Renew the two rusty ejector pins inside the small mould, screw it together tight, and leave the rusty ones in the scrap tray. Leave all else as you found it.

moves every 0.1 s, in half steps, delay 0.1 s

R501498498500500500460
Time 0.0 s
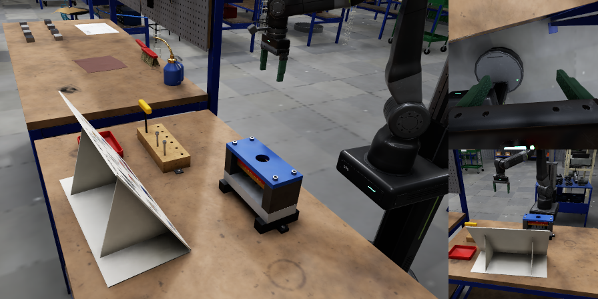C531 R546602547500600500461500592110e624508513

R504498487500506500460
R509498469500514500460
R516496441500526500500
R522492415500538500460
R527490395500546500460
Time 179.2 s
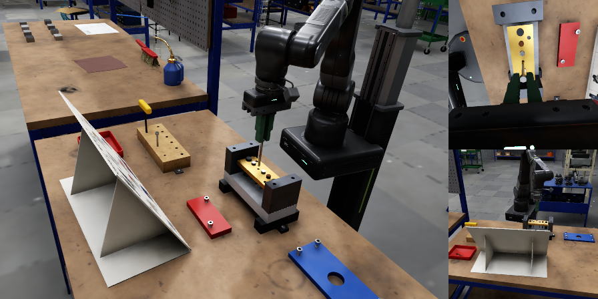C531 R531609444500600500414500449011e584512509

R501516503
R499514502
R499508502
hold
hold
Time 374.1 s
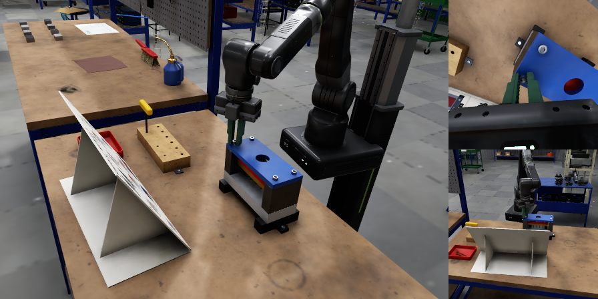C531 R514620458500600500590500457012e575514509

R501494503500500500500
hold
hold
R501494503500500500510
R501494503500500500507
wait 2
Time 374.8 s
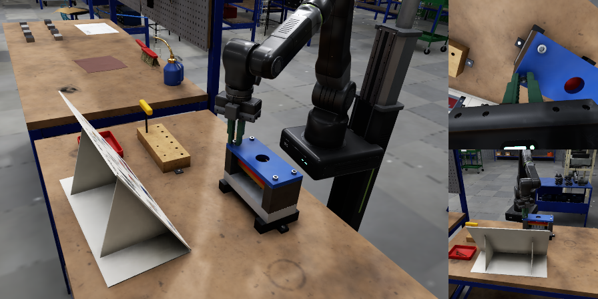C531 R514620458500600500590500457014e575514509

R501496503500492500500
R502500501500450500500
R502500501500404500500
R501500503500382500500
R501500503500378500500
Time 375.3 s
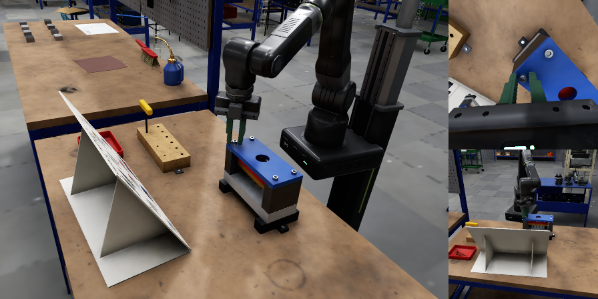C531 R514619458500600500600500491019e575514509

R501500503500378500500
R502500501500378500500
R502498501498378499500
R503498504498378499500
R501498503500378500500
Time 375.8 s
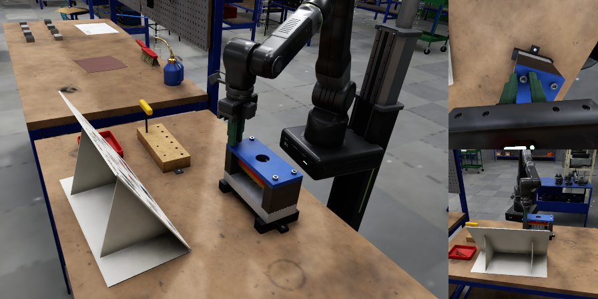C531 R514620458500600500542500591019e576514509

R501500503500378500500
R502500501500378500500
R501498503500378500500
R501498503500378500500
R501498503500378500500
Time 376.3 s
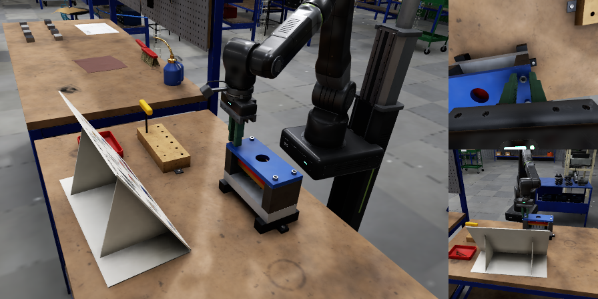C531 R514620458500600500436500577019e575514509

R501500503500378500500
R502500501499378502500
R502500501499378502500
R501498503500378500500
R501498503500378500500
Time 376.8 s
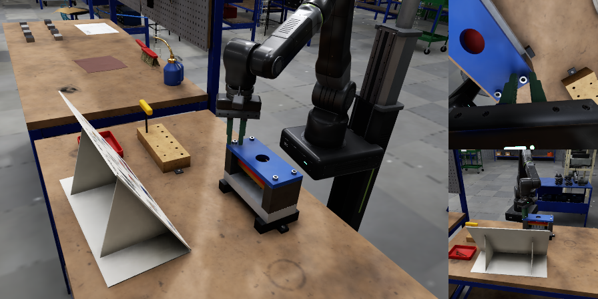C531 R514620458500600500401500487019e576514509

R501498503500378500500
R501498503500378500500
R501500503500378500500
R502500501500378500500
R502498501500378500500
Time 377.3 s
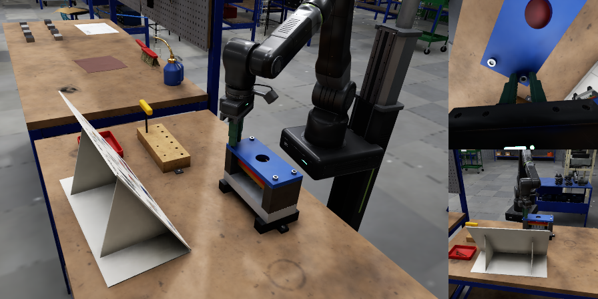C531 R514620458500600500468500405019e575514509

R501498503500378500500
R501500503498386499489
R501500503498426499500
hold
R501498503499496502500
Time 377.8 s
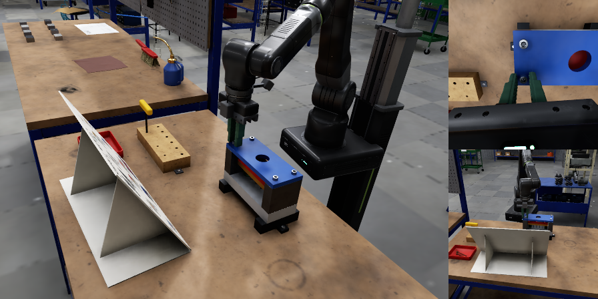C531 R514620458501600500561500421013e575514509

R501498503499508502500
R501498503500550500495
R501498503500596500495
R501498503500618500500
R501498503500622500500
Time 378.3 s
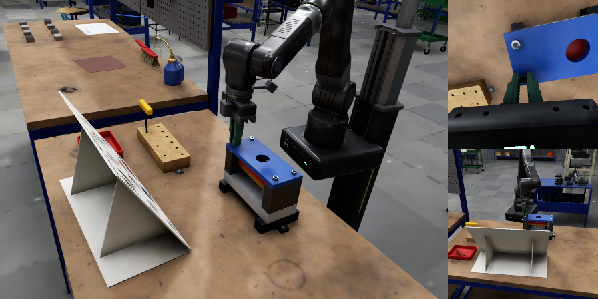C531 R514620458500600500532500405012e575514509

R501498503500622500500
R501498503500622500500
R501498503500622500500
R501498503500622500500
R501498503500622500500
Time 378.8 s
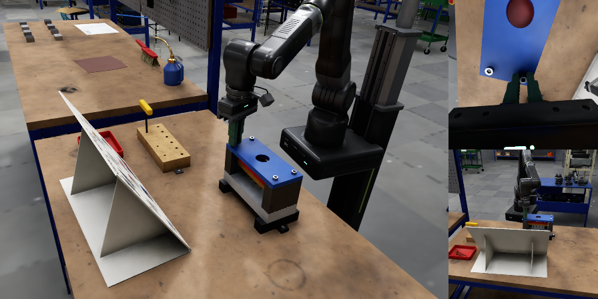C531 R514620458500600500429500430012e576514509

R501498503500622500500
R501498503500622500500
R501498503500622500500
R501498503500622500500
R501498503500622500500
